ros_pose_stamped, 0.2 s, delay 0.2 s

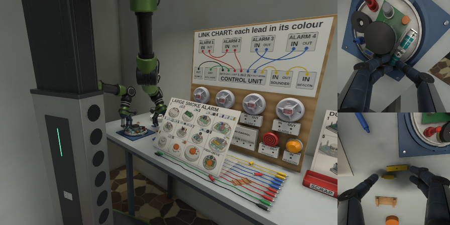R 454 -122 49, 0 0 -100, 33 94 0, 67, tips 0 -43 146, 12 41 147, -12 42 147. L 345 74 40, 13 1 -99, -99 -11 -13, 7, tips 0 12 144, 12 -15 148, -12 -9 145. Base. Camera -607 -623 474, 89 37 -27, 39 -92 1
right_pose: {position: {x: 0.4541, y: -0.1219, z: 0.0495}, orientation: {x: -0.169, y: -0.986, z: 0.000, w: 0.001}}
right_gripper: {position: 0.0672}
right_thumb: {thumb_x: 0.0000, thumb_y: -0.0427, thumb_z: 0.1456}
right_index: {index_x: 0.0115, index_y: 0.0414, index_z: 0.1470}
right_middle: {middle_x: -0.0115, middle_y: 0.0418, middle_z: 0.1467}
left_pose: {position: {x: 0.3447, y: 0.0738, z: 0.0395}, orientation: {x: -0.744, y: 0.665, z: -0.046, w: 0.045}}
left_gripper: {position: 0.0070}
left_thumb: {thumb_x: 0.0000, thumb_y: 0.0122, thumb_z: 0.1442}
left_index: {index_x: 0.0115, index_y: -0.0153, index_z: 0.1477}
left_middle: {middle_x: -0.0115, middle_y: -0.0086, middle_z: 0.1453}
base: {forward: 0.0000, left: 0.0000, turn_left: 0.000}

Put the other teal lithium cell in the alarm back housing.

right_pose: {position: {x: 0.4541, y: -0.1219, z: 0.0494}, orientation: {x: -0.169, y: -0.986, z: 0.000, w: 0.001}}
right_gripper: {position: 0.0680}
right_thumb: {thumb_x: 0.0000, thumb_y: -0.0435, thumb_z: 0.1455}
right_index: {index_x: 0.0115, index_y: 0.0409, index_z: 0.1470}
right_middle: {middle_x: -0.0115, middle_y: 0.0424, middle_z: 0.1465}
left_pose: {position: {x: 0.3448, y: 0.0739, z: 0.0395}, orientation: {x: -0.744, y: 0.665, z: -0.046, w: 0.047}}
left_gripper: {position: 0.0121}
left_thumb: {thumb_x: 0.0000, thumb_y: 0.0150, thumb_z: 0.1445}
left_index: {index_x: 0.0115, index_y: -0.0170, index_z: 0.1467}
left_middle: {middle_x: -0.0115, middle_y: -0.0114, middle_z: 0.1453}
base: {forward: 0.0000, left: 0.0001, turn_left: 0.000}
